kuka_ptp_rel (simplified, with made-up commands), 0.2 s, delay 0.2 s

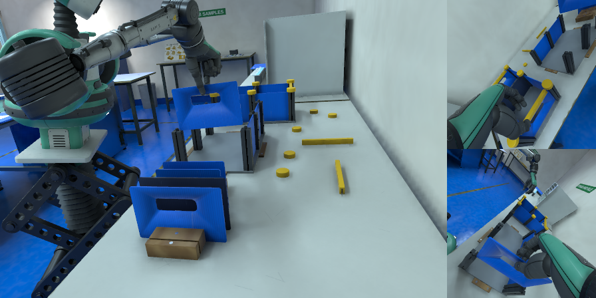R joints 102 76 -75 126 112 -64 -20, 409 -154 1043, 8 5 -100, 34 94 7, 0, tips 15 41 125, 24 54 125, 6 54 126, -10 43 56, -22 41 51. L joints 137 83 -120 88 119 -70 -44, 501 431 1008, 0 -1 -100, -70 71 0, 26, tips 15 -26 124, 23 -67 126, 6 -67 125, -10 -40 66, -21 -39 59. Torso joints 216. Base. Camera 344 -993 1184, 11 93 -35, 98 -16 -10

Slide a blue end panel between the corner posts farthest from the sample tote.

R: PTP_REL {A1 -0.40, A2 0.20, A3 -0.19, A4 0.39, A5 -0.37, A6 0.47, A7 -0.01}
L: GRIP(25.9)
